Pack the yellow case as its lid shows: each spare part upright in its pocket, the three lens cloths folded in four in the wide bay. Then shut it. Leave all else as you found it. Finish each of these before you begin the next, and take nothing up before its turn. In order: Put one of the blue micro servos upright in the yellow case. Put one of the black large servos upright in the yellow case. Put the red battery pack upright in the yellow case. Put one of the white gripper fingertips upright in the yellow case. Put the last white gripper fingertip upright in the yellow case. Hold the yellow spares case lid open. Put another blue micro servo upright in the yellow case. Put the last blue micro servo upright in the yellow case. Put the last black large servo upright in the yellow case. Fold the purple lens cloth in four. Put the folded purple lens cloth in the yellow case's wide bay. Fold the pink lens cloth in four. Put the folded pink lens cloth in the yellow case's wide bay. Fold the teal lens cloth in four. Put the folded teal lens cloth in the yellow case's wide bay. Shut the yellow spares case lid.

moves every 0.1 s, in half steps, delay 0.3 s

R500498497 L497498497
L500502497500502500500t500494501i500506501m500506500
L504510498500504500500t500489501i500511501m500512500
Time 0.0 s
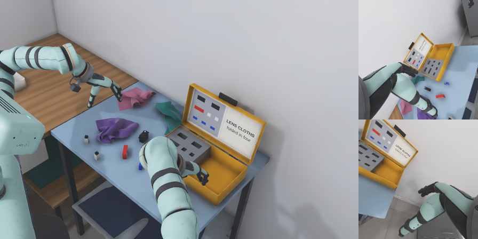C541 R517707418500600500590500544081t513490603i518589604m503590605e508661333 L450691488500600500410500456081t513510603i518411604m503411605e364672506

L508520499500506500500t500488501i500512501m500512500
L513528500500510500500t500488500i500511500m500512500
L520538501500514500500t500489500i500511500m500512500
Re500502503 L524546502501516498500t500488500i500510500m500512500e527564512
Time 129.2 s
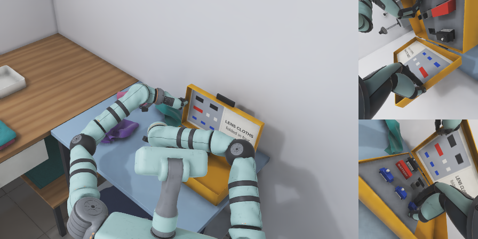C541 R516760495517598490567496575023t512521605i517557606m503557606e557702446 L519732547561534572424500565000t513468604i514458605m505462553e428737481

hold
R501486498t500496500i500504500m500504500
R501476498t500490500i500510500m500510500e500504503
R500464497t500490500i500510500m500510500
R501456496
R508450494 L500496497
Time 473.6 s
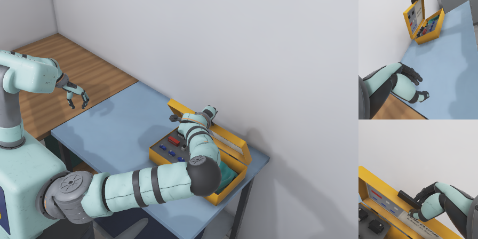C541 R535715498507588548559458568018t512524604i518555605m504554605e522665390 L408750552501600492401500483026t513480605i518441605m504441605e320680529

hold
R498498499
R500498500
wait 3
R497500495501500498500t500498500i500502500m500503500
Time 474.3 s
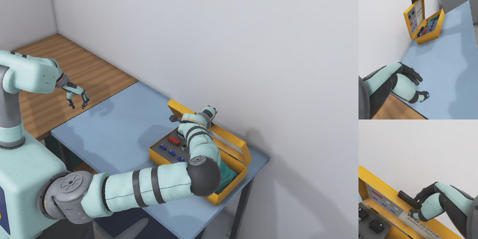C541 R535716499507588548559458569018t512524604i518555605m504554605e522665390 L408750552501600492401500483026t513480605i518441605m504441605e320680529

R494502492503500497500
R490504487504498495500
R489506485504498495500
R486512483504500495500
R484514479505502494500
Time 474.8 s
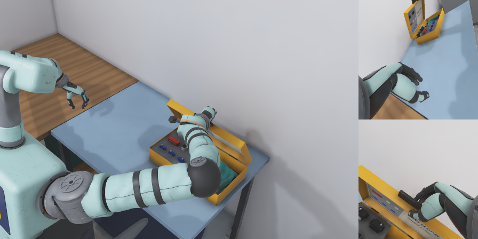C541 R534716497509587549558456568022t512522604i518557605m504557605e522666389 L408750552501600492401500483026t513480605i518441605m504441605e320680529

R481518476508502491500
R479522475508500491500e505520488
R478524474508500491500
R479524475508500491500
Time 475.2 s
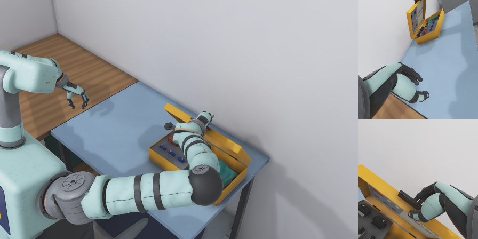C541 R531719494513585552557451566022t512522604i518557605m504557605e523671385 L408750552501600492401500483026t513480605i518441605m504441605e320680529

R481528476508500494500
R482528478508502494500
R482528478508502491500
R481530479508500491500
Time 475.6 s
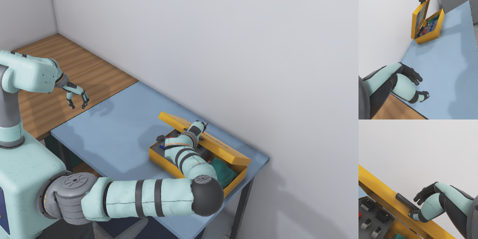C541 R527725489519580557553443563023t512522604i518557605m504557605e524676382 L408750552501600492401500483026t513480605i518441605m504441605e320680529

R482532480508500491500
R484532482508502491500t501500500e505528504
R486532483509502492500
R487534484509502492500
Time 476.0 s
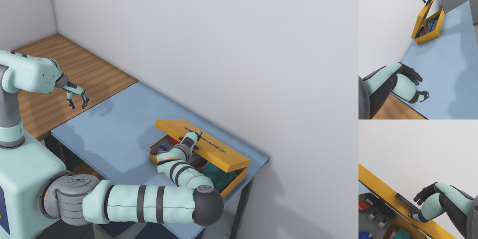C541 R523732485524576561550436559023t512522604i518557605m504557605e525683381 L408750552501600492401500483026t513480605i518441605m504441605e320680529

R489534485506500492500
R487534487506500492500
R489532488506502492500
R492528491508502494500
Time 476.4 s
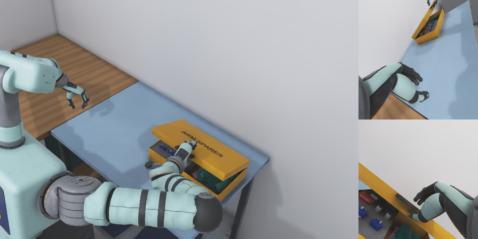C541 R520740481530570565546430554023t513521604i518557605m504557605e525690382 L408750552501600492401500483026t513480605i518441605m504441605e320680529

R495522493507502495500e500524510
R495518493504500495500
R497514495503500497500t500501500
R498510496501500498500
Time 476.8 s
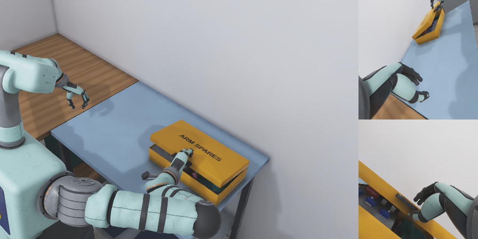C541 R519747480534565569543425550023t513521604i518557605m504557605e525698383 L408750552501600492401500483026t513480605i518441605m504441605e320680529

R500502497501500498500
R500498497
hold
hold
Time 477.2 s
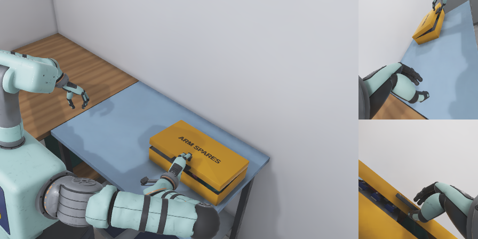C541 R518750479535562570541423549023t513521605i518557605m504557605e525700384 L408750552501600492401500483026t513480605i518441605m504441605e320680529

hold
R498498499
R498500499
R500502497
R500502497501502498500t499502500
R498502496
R497504497501500498500
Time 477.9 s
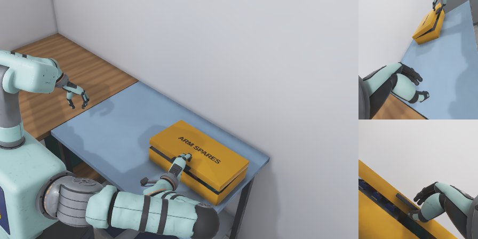C541 R518751479535562570541423549023t513521605i518557605m504557605e525701384 L408750552501600492401500483026t513480605i518441605m504441605e320680529

R498504499t500501500
R500506497501500498500
R498506496
R498506496503500500500
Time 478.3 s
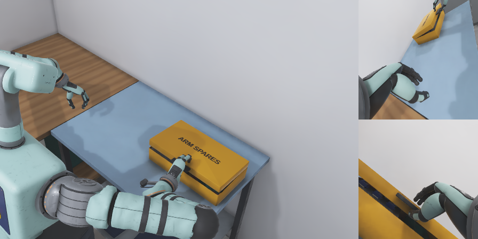C541 R518752479536561570540422548022t512522605i518557605m504557605e525703384 L408750552501600492401500483026t513480605i518441605m504441605e320680529

R498504499504500498500
R498504499503502497500
R498506496
R498506496501500498500
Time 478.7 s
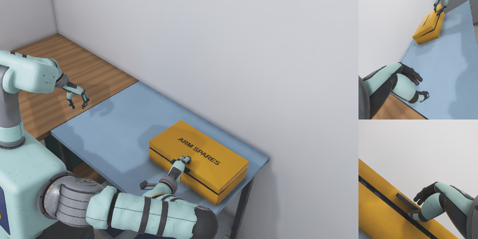C541 R518754479537560571540421546023t512522605i518557605m504557605e524705384 L408750552501600492401500483026t513480605i518441605m504441605e320680529

R498504499t501501499e495516496
R498504499501500498500e495518493
R500506497e497512500
R500508497t500499500
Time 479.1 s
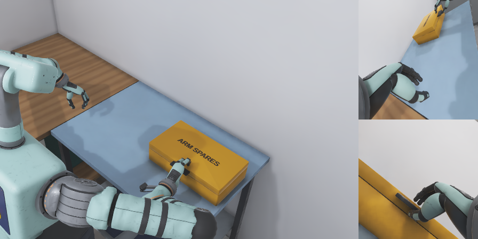C541 R518756478538559571539420545023t512522605i518557605m504557605e524708384 L408750552501600492401500483026t513480605i518441605m504441605e320680529

R500510497
R501510498m500497500
R500496500m500495500
R502496501m500494500
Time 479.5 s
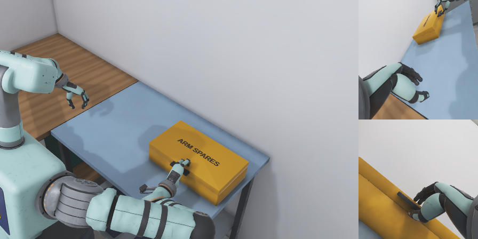C541 R517757478539557572538419544025t513522604i518558605m504561605e523709384 L408749552501600492401500483026t513480605i518441605m504441605e320680529

Rm500494500
R500500497
Rm500495499
hold
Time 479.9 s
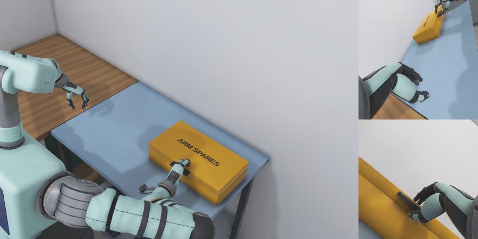C541 R518757478539558572538419545024t513522604i518557605m504559606e523709383 L408750552501600492401500483026t513480605i518441605m504441605e320680529

R500500497t500495500i500505500m500499498 Lt500503500i500496500m500496500
R495498493t500490500i500510500m500506498 Lt500509500i500491500m500491500
R492496491t500485500i500515500m499513499 Lt500514500i500486500m500486500
R490492487497500503500t500483500i500517500m500520500 Lt500517500i500484500m500483500
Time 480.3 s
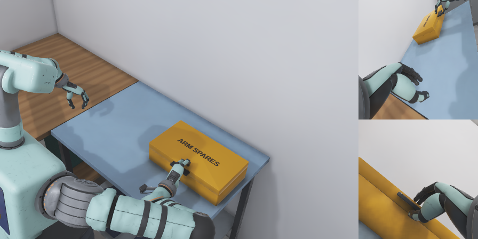C541 R517757478539558572538419545028t513519604i518560605m504559605e523709383 L408750552501600492401500483030t513482605i518439606m504439605e320680529

R489490485495500506500t500482500i500517500m500520500 Lt500518500i500483500m500482500
R489490485492500506500t500482499i500516499m500518500 Lt500517498i500486499m500483499
R487490484490500510500 Lt500511498i500490498
R486488483487500513500i500505499m500506500
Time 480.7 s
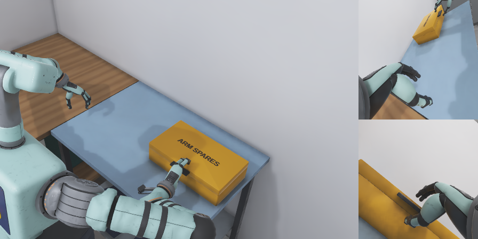C541 R516756476537560570540421546064t513502604i518578606m503578605e523708381 L408750552501600492401500483066t513499605i518421606m504421606e320680529

R484488482485500511500 Lm500498500
R486486483485498511500i500501500
R489484485486498514500e503464497
R489482488486500514500
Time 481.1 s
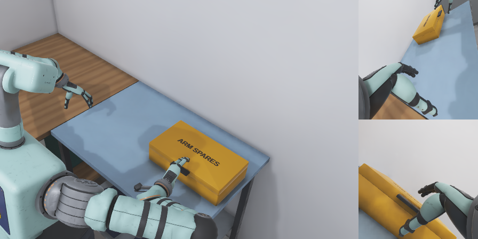C541 R512754472532570564546429554081t513490603i518589604m503589605e524703378 L408750552501600492401500483081t513510603i518411604m503410605e320680529

R491480492484500513500
R492480494484500513500
R492480494484500513500
R494480492484500513500
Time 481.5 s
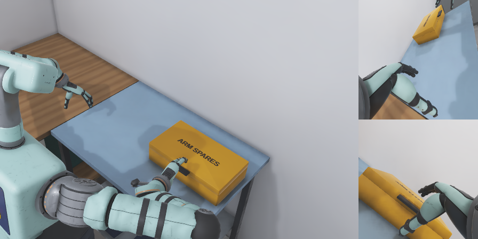C541 R510751470524580556553441561081t513489603i518589604m503590605e525696377 L408750552501600492401500483081t513510603i518411604m503410605e320680529

R494480495487500513500
R494480495487500513500
R492480494484500513500
R492480494484500513500
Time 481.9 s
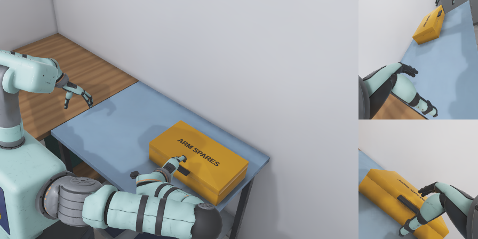C541 R508747468515588545558455568081t513490603i518589604m503590605e524689376 L408750552501600492401500483081t513510603i518411604m503410605e320680529

R492480494484500513500
R494480495484500513500
R494478495484500513500
R494476495484500513500
